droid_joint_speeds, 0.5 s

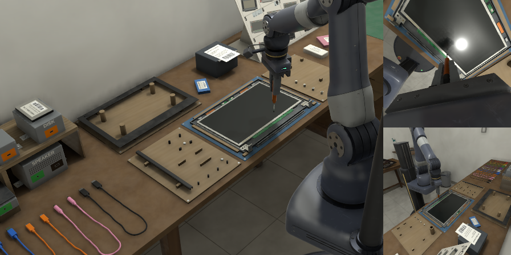R joints 29 22 99 0 59 -84, 393 -186 921, 0 0 -100, 81 -58 1, 13. Torso joints 440. Camera -264 1010 1816, 51 -61 -60, -80 -60 -7

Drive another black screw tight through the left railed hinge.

[-0.47, -0.15, 0.22, -0.01, -0.07, -1.50, 1.00, 0.000]
